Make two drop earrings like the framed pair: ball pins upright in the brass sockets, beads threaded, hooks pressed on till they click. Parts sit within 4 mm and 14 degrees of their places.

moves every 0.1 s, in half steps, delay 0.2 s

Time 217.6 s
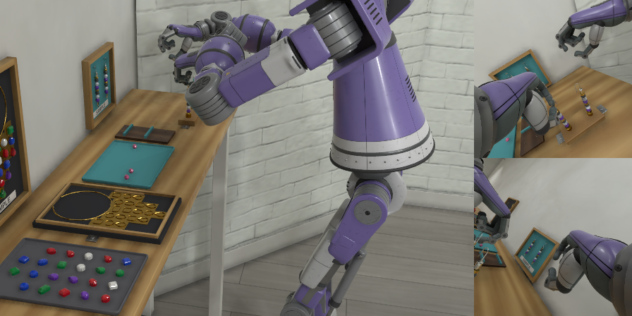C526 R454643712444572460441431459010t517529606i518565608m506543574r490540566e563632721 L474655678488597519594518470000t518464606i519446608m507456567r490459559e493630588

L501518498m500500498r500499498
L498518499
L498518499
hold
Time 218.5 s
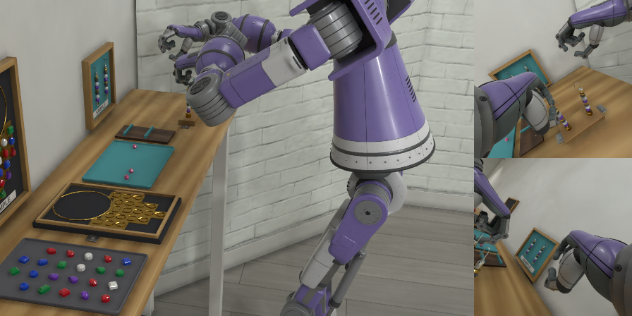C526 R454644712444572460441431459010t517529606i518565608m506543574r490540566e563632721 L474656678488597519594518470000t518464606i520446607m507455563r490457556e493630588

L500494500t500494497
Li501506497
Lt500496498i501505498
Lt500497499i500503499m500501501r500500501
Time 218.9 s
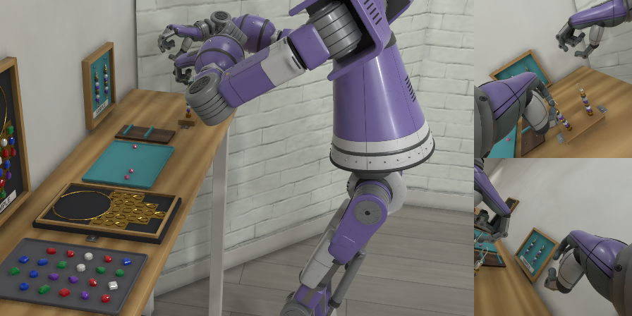C526 R454643712444572460441431459010t517529606i518565608m506543574r490540566e563632721 L474655678488597519594518470000t517464606i519446608m507455563r490457556e493630588

Lt500498499m500501503r500501502
Lt501497499m500501504r500501503
hold
L500500500
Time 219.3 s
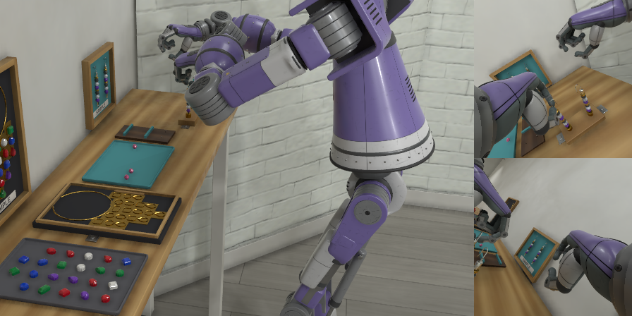C526 R454643712444572460441431459010t517529606i518565608m506543574r490540566e563632721 L474655678488597519594518470000t517464607i519447609m507456565r490458558e493630588

hold
hold
L500502500i501503498m500500502r500501501
L500504500
L500506500
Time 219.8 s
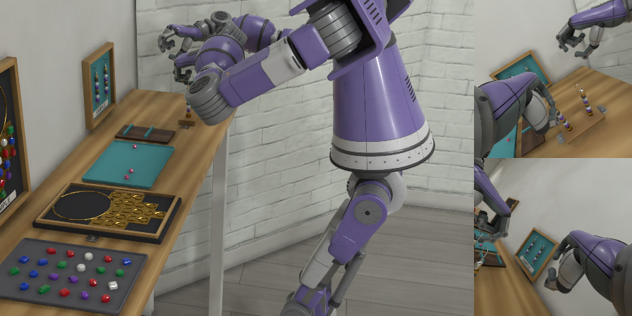C526 R454643712444572460441431459010t517529606i518565608m506543574r490540566e563632721 L474655678488597519594518470000t517464607i519447609m507456566r490458559e493630588

hold
hold
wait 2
L501502498
hold
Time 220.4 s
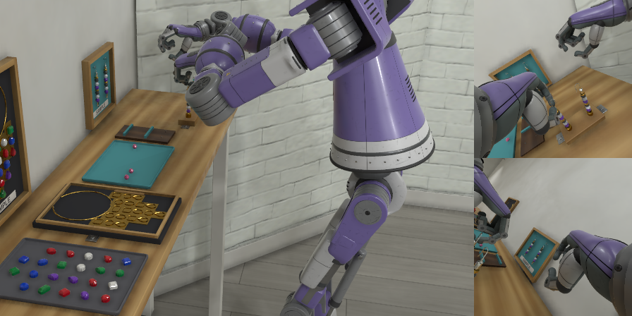C526 R454643712444572460441431459010t517529606i518565608m506543574r490540566e563632721 L474655678488597519594518470000t517464607i519447609m507456568r490459560e493630588

Lm500500499
Lt500497498i500504497r500499499
Lt500496498m500500498
Lm500500498r500499498
Lm500500498
L500500500t501498499i501503498
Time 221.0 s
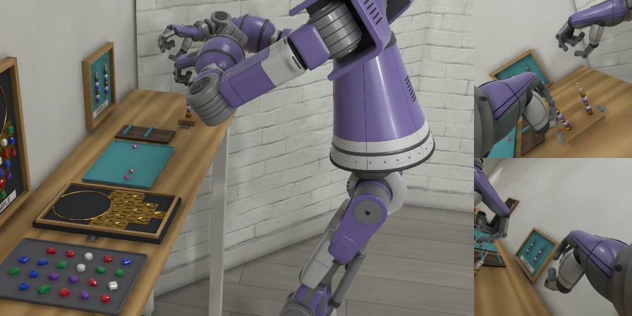C526 R454643712444572460441431459010t517529606i518565608m506543574r490540566e563632721 L474655678488597519594518470000t517464606i519446608m507456566r490458558e493630588

Lm500500501r500500501
Lr500501502
Li500502499r500501501
Lt500499500i500501500m500500499r500500499
Lt500501500i500499500
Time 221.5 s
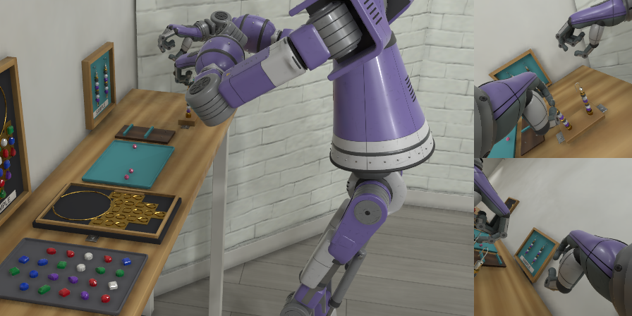C526 R454643712444572460441431459010t517529606i518565608m506543574r490540566e563632721 L474655678488597519594518470000t518465606i519447608m507456567r490458559e493630588

Lt500502500i500498500
Lt500503500i500497500
Lt500506501i499492500m500500503r500501503
Lt499508500i498488500m500501506r500501505
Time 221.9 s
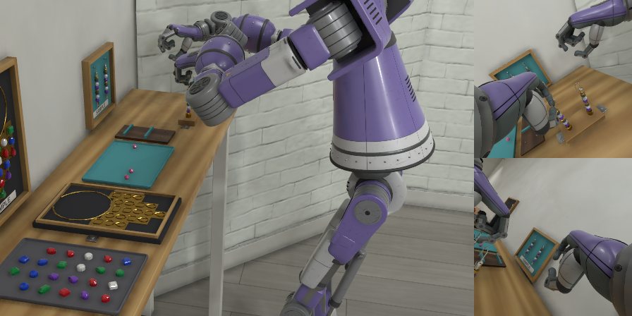C526 R454643712444572460441431459010t517529606i518565608m506543574r490540566e563632721 L474655678488597519594518470000t517466606i519445608m507456566r490458558e493630588

Lt500506500m500500506r500501505
Lt500503500m499500505r500501504
Lr500501503
R500498503 L500498500m500500502r500500502
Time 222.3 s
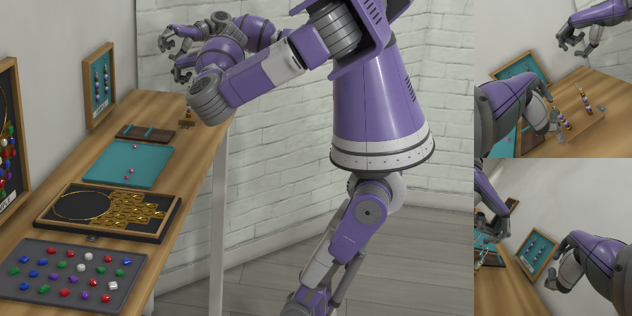C526 R454643712444572460441431459010t517529606i518565608m506543574r490540566e563632721 L474655678488597519594518470013t517473606i517434608m507456571r490459563e493630588

R507490511 L500484500
R516482521 L500468500m500500501r500500501e488482505
R523476529 L502456501
R523476529e519484521 L501454498
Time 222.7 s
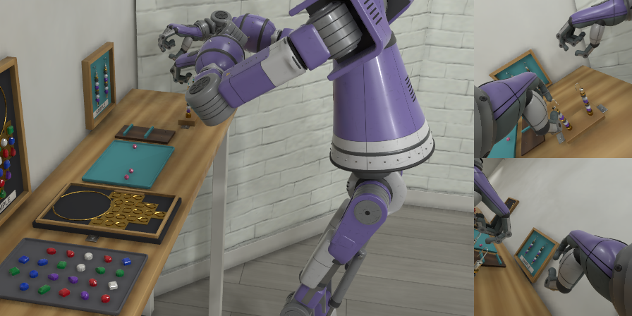C526 R455643713444572460441431459010t517529606i518565608m506543574r490540566e563632722 L474654678488597519594518470014t517473607i517433608m506456574r490460565e493630588

R523476529 L506448489
R519480527 L510444475
R512488517 L521448450
L528458432
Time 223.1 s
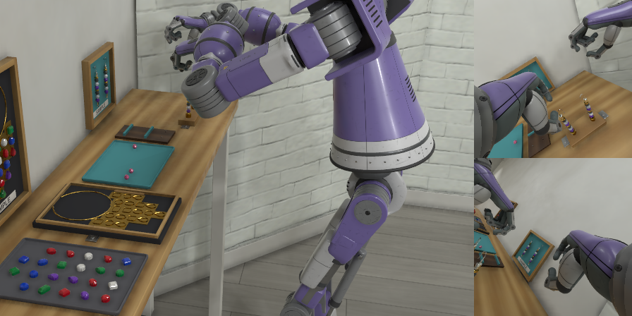C526 R460637720444572460441431459010t517529606i518565608m506543574r490540566e568628726 L475643676488597519594518470014t517473607i517433608m506457574r490460566e490624589

L531468432
L524478447e494492466
R500500500 L513490472
R500500500 L503496490
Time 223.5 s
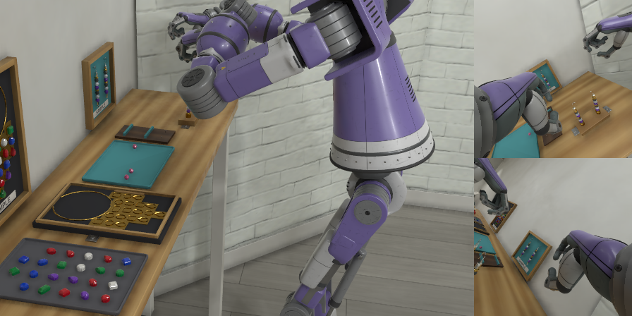C526 R461636721444572460441431459010t517529606i518565608m506543574r490540566e568628727 L480634664487597519594518470014t517473607i517433608m506457574r490460566e488623581

hold
hold
hold
hold
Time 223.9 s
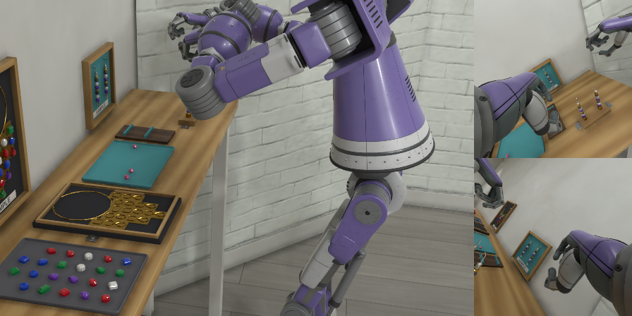C526 R461636721444572460441431459010t517529606i518565608m506543574r490540566e568628727 L481633661488597519594518470014t517473607i517433608m506457574r490460566e488623580

hold
hold
hold
hold
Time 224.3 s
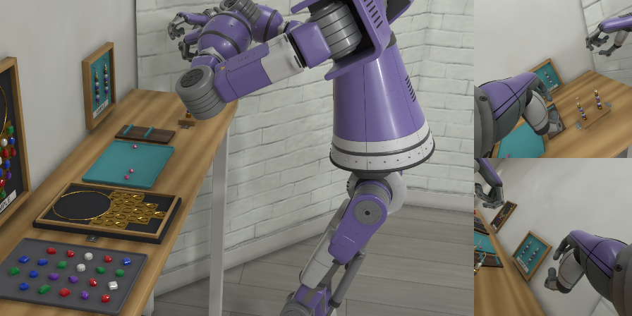C526 R461636721444572460441431459010t517529606i518565608m506543574r490540566e568628727 L481633661488597519594518470014t517473607i517433608m506457574r490460566e488623580

hold
hold
hold
hold
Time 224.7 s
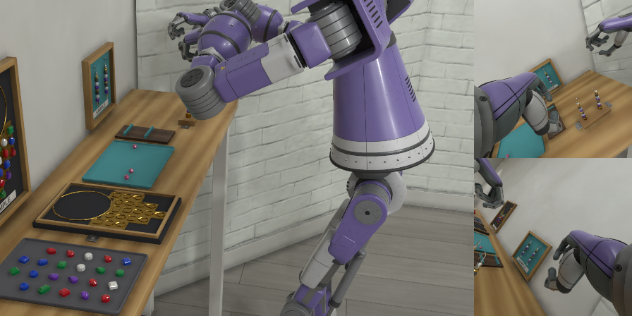C526 R461636721444572460441431459010t517529606i518565608m506543574r490540566e568628727 L481633661488597519594518470014t517473607i517433608m506457574r490460566e488623580

done
